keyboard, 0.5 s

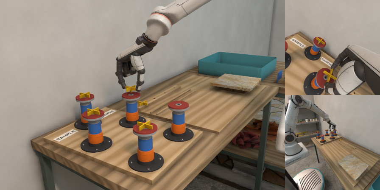R -62 355 1106, -1 100 -1, -81 0 58, 32, tips 21 30 177, 22 102 178, 9 64 89, -15 60 80, -31 59 72. Base. Camera 1355, -1 34 94, 100 4 0

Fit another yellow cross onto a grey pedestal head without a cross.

> a1 f6 s3 q1 x15
